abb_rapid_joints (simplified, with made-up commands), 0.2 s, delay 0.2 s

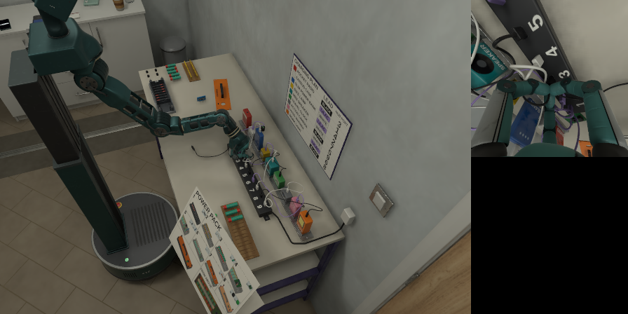R joints 16 32 71 -27 -64 -128, 617 -188 63, 21 0 -98, -49 87 -10, 0, tips 0 -8 137, 7 4 137, -7 4 137. Torso joints 733. Base. Camera 221 -1145 1298, 22 60 -77, 94 -34 1
MoveAbsJ [15.5,31.8,71.3,-27.1,-64.3,-128.5], v10, fine, tool0;
g_MoveTo 0.0;
Set_thumb [0.0,-8.0,136.7];
Set_index [7.0,4.0,136.5];
Set_middle [-7.3,4.2,137.0];
Set_torso [732.9];
Set_base [0.0,0.0,0.0];

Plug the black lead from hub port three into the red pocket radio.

MoveAbsJ [15.4,32.0,70.5,-27.4,-63.7,-128.0], v20, fine, tool0;
Set_thumb [0.0,-8.9,133.7];
Set_index [6.0,4.0,132.6];
Set_middle [-6.3,3.2,133.1];
